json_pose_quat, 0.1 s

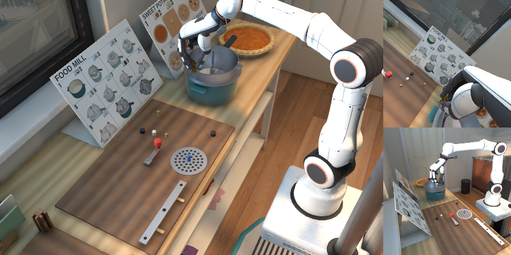R 589 -131 219, 0 1 -100, 99 12 0, 6, tips 22 52 176, 34 79 178, 9 80 177, -14 61 79, -31 59 72. Camera 67 851 999, 34 -63 -70, -88 -47 -1
{"arm": {"position": [0.589, -0.131, 0.219], "rotation": [0.002, -0.663, -0.749, -0.004], "gripper": 0.006, "thumb": [0.022, 0.052, 0.176], "index": [0.034, 0.079, 0.178], "middle": [0.009, 0.080, 0.177], "ring": [-0.014, 0.061, 0.079], "little": [-0.031, 0.059, 0.072]}}

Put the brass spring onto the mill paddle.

{"arm": {"position": [0.586, -0.181, 0.238], "rotation": [-0.001, -0.685, -0.728, 0.003], "gripper": 0.000, "thumb": [0.023, 0.065, 0.172], "index": [0.032, 0.072, 0.175], "middle": [0.009, 0.074, 0.175], "little": [-0.030, 0.059, 0.072]}}
